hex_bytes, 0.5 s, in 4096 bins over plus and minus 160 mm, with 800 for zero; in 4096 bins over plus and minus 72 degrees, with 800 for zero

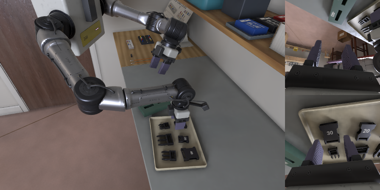R 141 603 510, 1 100 0, 13 0 -99, 51. L 60 433 668, -39 88 -26, 56 0 -83, 50. Camera 642, -1 66 75, 100 2 0

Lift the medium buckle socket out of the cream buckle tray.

7FE7FF8DE800800800752800800800800800800782
